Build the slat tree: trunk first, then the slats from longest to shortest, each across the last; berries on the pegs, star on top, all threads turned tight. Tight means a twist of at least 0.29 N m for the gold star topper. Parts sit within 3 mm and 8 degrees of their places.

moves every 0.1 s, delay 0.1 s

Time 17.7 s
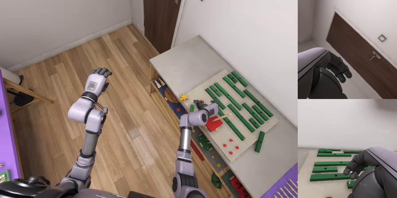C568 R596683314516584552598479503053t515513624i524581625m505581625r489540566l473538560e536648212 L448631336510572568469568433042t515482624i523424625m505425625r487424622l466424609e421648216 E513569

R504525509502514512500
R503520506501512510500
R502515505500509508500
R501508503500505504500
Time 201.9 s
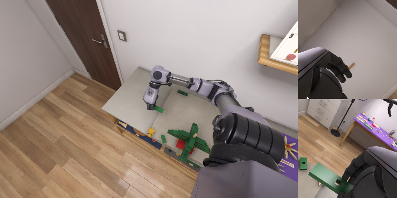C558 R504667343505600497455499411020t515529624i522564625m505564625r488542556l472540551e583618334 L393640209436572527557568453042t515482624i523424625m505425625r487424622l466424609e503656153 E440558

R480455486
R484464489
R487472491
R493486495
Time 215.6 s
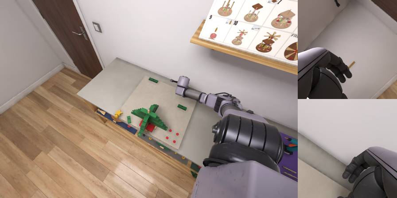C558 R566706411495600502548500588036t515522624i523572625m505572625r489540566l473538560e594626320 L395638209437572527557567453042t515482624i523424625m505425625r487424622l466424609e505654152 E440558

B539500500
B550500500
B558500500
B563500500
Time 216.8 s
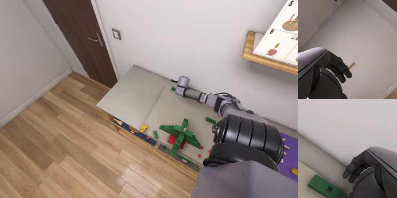C557 R568704409495600502549500587036t515522624i523572625m505572625r489540566l473538560e595624318 L394636209437572528557568453042t515482624i523424625m505425625r487424622l466424609e504653151 E440558

hold
hold
hold
hold
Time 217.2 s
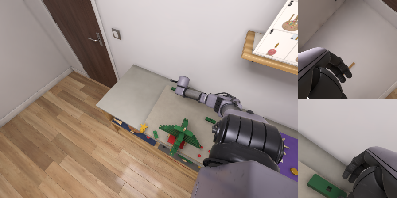C557 R568704409495600502549500587036t515522624i523572625m505572625r489540566l473538560e594624318 L395636208437572527557567453042t515482624i523424625m505425625r487424622l466424609e504653151 E440558

hold
R499505501
R498510502
R498516501
R498519501
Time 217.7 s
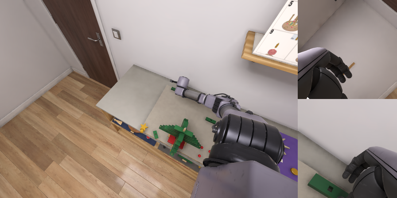C557 R568706409495600502549500587036t515522624i523572625m505572625r489540566l473538560e592626318 L395636208437572527557567453042t515482624i523424625m505425625r487424622l466424609e504653151 E440558

R499519500
R499517500
R500512500
R500506500
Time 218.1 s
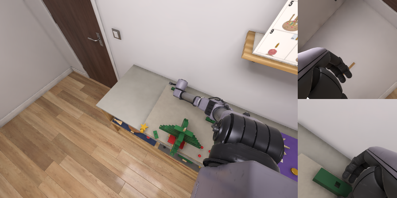C557 R567713410495600502549500587036t515522624i523572625m505572625r489540566l473538560e585631316 L395636208437572527557568453042t515482624i523424625m505425625r487424622l466424609e504653151 E440558

hold
hold
Rt500501500i500499500m500499500
Rt500504500i500496500m500496500
hold
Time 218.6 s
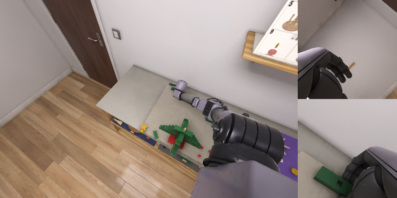C557 R567715410496600503549500587034t515522624i523571625m505572625r489540566l473538560e583632316 L395636209437572528557568453042t515482624i523424625m505425625r487424622l466424609e504653151 E440558

Rt500503500i500496500m500496500
R500502499t500503500i500496500m500496500
Rt500503500i500496500m500495500
Ri500496500
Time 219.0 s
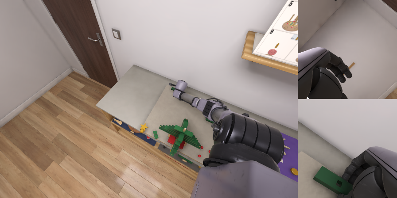C557 R568714410496600503549500587026t515526624i522566625m505568625r489540566l473538560e583632316 L395636209437572528557568453042t515482624i523424625m505425625r487424622l466424609e504653151 E440558

Rt500498500i500501500m500495500
Ri500501500m500495500
R499502498m500494500
hold
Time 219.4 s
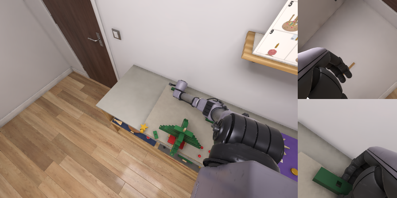C557 R568714410496600503549500587026t515525624i522566625m505566626r489540566l473538560e583632316 L395637209437572528557568453042t515482624i523424625m505425625r487424622l466424609e504653151 E440558

Rm500493499
Rm500493499
Rt500501500i500499500m500498499
Rt501513497i499494498m500494497r500500499l500500499
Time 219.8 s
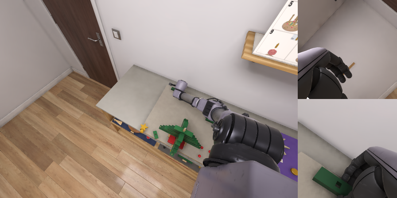C557 R568714410496600503549500587026t515524624i522566625m505563626r489540566l473538560e583632316 L395636209437572528557568453042t515482624i523424625m505425625r487424622l466424609e504653151 E440558

Rt502525493i499488497m500489495r500500497l500500497
Rt503530489i499486495m500484493
R499498499t503528490i499486495r500500497l500500498
R499494499t503528490i499485495m500483493r500500497l500500498
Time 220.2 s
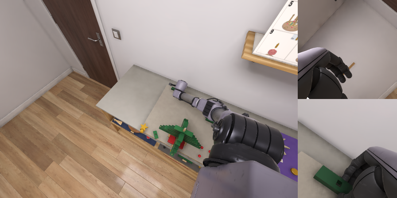C557 R568714410496600503549500587020t515528624i522564625m505563625r489540563l473538557e583632316 L395636209437572528557568453042t515482624i523424625m505425625r487424622l466424609e504653151 E440558

R501485500m500484493l500500498
R501478501t503529489r500500497l500500498
R500479501
R499486500r500501497l500501498
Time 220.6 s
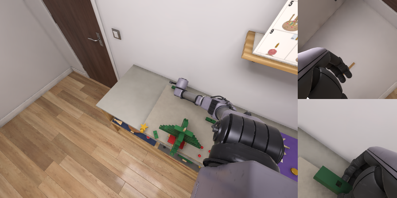C557 R568708410496600503549500587020t515527624i522563625m505562625r489540560l473538555e589629317 L395636208437572528557567453042t515482624i523424625m505425625r487424622l466424609e504653151 E440558

R499494499
hold
Ri499486495r500501498l500501498
hold
hold
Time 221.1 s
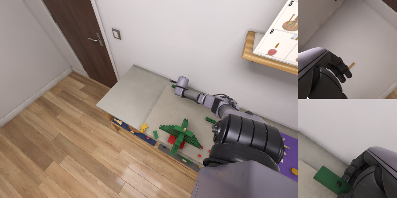C557 R567705410495600502549500587020t515528624i522563625m505562625r488542556l472539552e592626318 L395636208437572527557567453042t515482624i523424625m505425625r487424622l466424609e504653151 E440558

hold
R501500500
hold
R501500500
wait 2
B498502497
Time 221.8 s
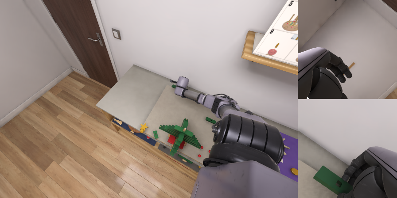C557 R568705410495600502549500587020t515528624i522563625m505562625r488542556l472540551e592626318 L395636208437572527557567453042t515482624i523424625m505425625r487424622l466424609e504653151 E440558

B492507487
B485514472
B477521457
B471528444
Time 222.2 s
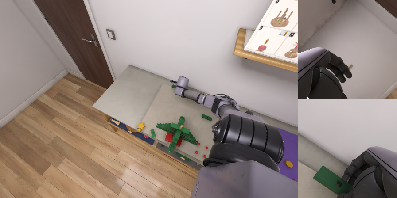C558 R571707408495600502551500586020t515528624i522563625m505562625r488542556l472540551e592627318 L394638210437572529556568452042t515482624i523424625m505425625r487424622l466424609e503654151 E440558

B467533436
B464537429
B462539425
B462539425
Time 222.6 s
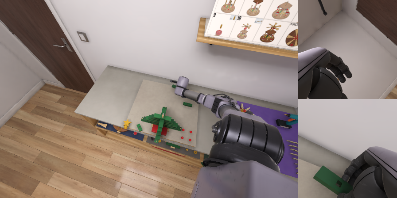C557 R576706403495600503551500586020t515528624i522563625m505562625r488542556l472540551e595627316 L399637206437572529556568451042t515482624i523424625m505425625r487424622l466424609e507654149 E440558

B464537430
B466534434
R500501499 B472528445
B478522456
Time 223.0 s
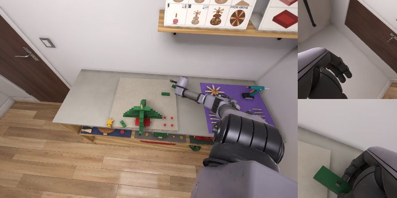C558 R572706410495600502550500587020t515528624i522563625m505562625r488542556l472540551e592626322 L396637211437572528556567452042t515482624i523424625m505425625r487424622l466424609e505654155 E440558

B485514471
B493507486
hold
hold
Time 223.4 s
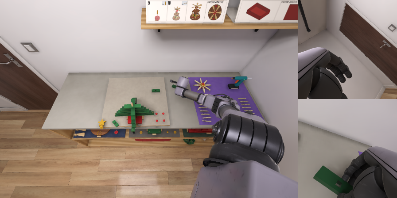C558 R565707410495600502548500588020t515528624i522563625m505562625r488542556l472540551e591627319 L395638207436573526557567453042t515482624i523424625m505425625r487424622l466424609e505654151 E440558

hold
hold
hold
hold
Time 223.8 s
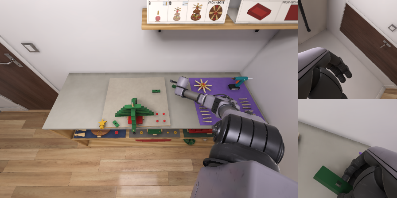C558 R565707410495600502548500588020t515528624i522563625m505562625r488542556l472540551e591627319 L395638207436572527557567454042t515482624i523424625m505425625r487424622l466424609e505654151 E440558

R492495497500496500500
R484490492500491500500
R476484489500486500500
R470480486500482500500
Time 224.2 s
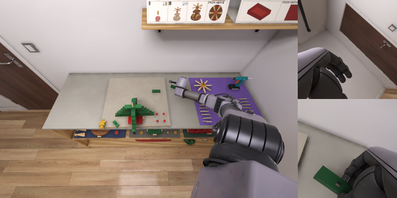C558 R561705408495600502540500592020t515528624i522563625m505562625r488542556l472540551e593626319 L395638207436572527557568454042t515482624i523424625m505425625r487424622l466424609e505654151 E440558

R467478485500481500500
R465478484500480500500
R466479484499480501500
R466478484499480501500
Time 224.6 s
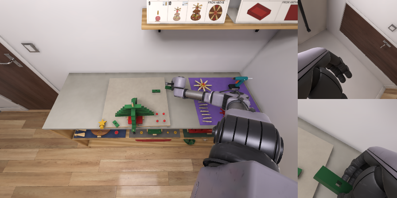C558 R547695401495600501513499599020t515528624i522563625m505562625r488542556l472540551e600619320 L395638207436572527557567454042t515482624i523424625m505425625r487424622l466424609e505654151 E440558

R467478485499481500500
R466478485500481500500
R466478485500480501500m500485494r500501500l500501500
R466479485499480501500
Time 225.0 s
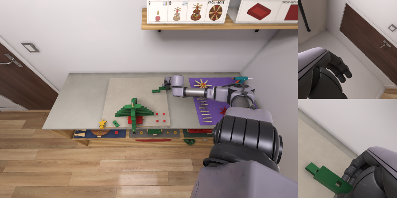C558 R533686395495600500485500599020t515528624i522563625m505562625r488542556l472540551e602612324 L395638207436572527557568454042t515482624i523424625m505425625r487424622l466424609e505654151 E440558

R466479485499481500500
R466478484500481500500
R466478484500480500500
R467478485500480501500
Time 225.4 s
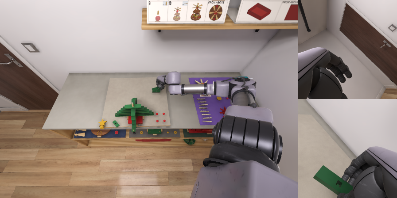C558 R518677388496600498457500590020t515528624i522563625m505562626r488543556l472540551e602606329 L395638207436572527557568454042t515482624i523424625m505425625r487424622l466424609e505654151 E440558

R466478485500481501500
R466479485500481500500
R466480484499481500500
R466478484499480500500
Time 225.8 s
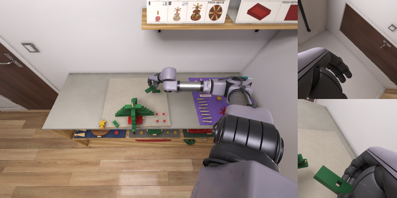C558 R504668381496600497434500575020t515528624i522563625m505562626r488543556l472540551e598607331 L395638207436572526557567454042t515482624i523424625m505425625r487424622l466424609e505654151 E440558

R466478485500481500500
R466478485500481500500
R466479484500481500500
R467478485500480500500
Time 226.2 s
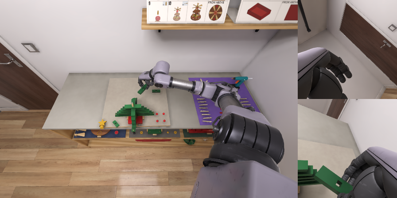C558 R490659374497600495415500553020t515528624i522563625m505562626r488543556l472540551e588617330 L395638207436572526557567454042t515482624i523424625m505425625r487424622l466424609e505654151 E440558

R467479485500481500500
R468480484500481500500
R474487477500480501500
R483496471499481500500
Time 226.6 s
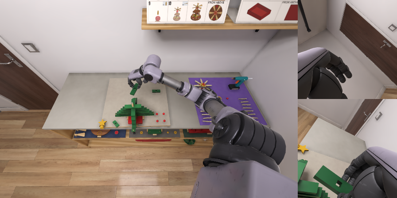C558 R476650367498600495404500527020t515528624i522563625m505562626r488543556l472540551e571627329 L395638207436572526557568454042t515482624i523424625m505425625r487424622l466424609e505654151 E440558

R491504465499481500500
R495508463500481500500
R499509468500485500500
R499507476500489500500
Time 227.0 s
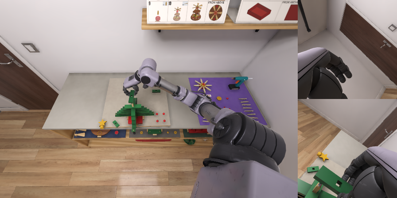C558 R473652353500600495400500500020t515528624i522563625m505562626r488543556l472540551e565632325 L395638207436572526557567454042t515482624i523424625m505425625r487424622l466424609e505654151 E440558

R499504487499494500500
hold
hold
hold
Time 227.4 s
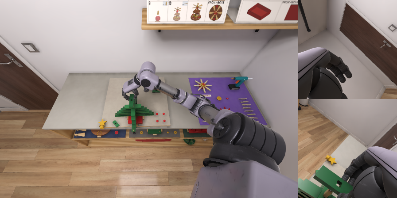C558 R473653348500600494400500492020t515528624i522563625m505562626r488543556l472540551e565635322 L395638207436572527557568454042t515482624i523424625m505425625r487424622l466424609e505654151 E440558

hold
hold
hold
R499500501
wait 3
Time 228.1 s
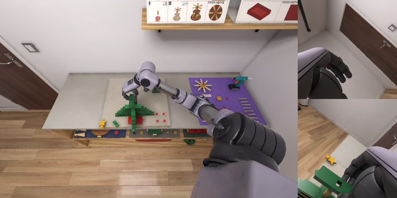C558 R472653348500600494400500493020t515528624i522563625m505562626r488543556l472540551e565635322 L395638207436572527557567454042t515482624i523424625m505425625r487424622l466424609e505654151 E440558

R500502499501500500500
R501505498502500501500
R501509498502500501500
R502512499502500500500
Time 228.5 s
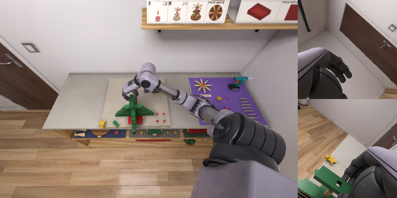C558 R472655348499600496400499493020t515528624i522563625m505562626r488543556l472540551e565635322 L395638207436572527557567454042t515482624i523424625m505425625r487424622l466424609e505654151 E440558

R501513500
R500512500
R500510500
R500507500
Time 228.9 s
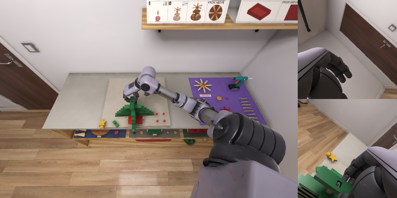C558 R473660347499600497400499493020t515528624i522563625m505562626r488543556l472540551e565637319 L395638207436572527557567454042t515482624i523424625m505425625r487424622l466424609e505654151 E440558

hold
hold
hold
R500505500
R500510500
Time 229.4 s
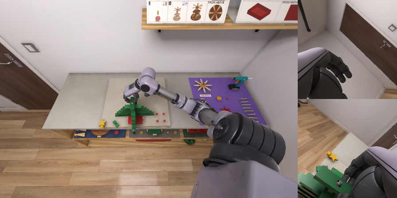C558 R473661348499600497400499493020t515528624i522563625m505562626r488543556l472540551e565638318 L395638207436572527557568454042t515482624i523424625m505425625r487424622l466424609e505654151 E440558

R500514500501500500500
R499515500
R500513500
R500508500
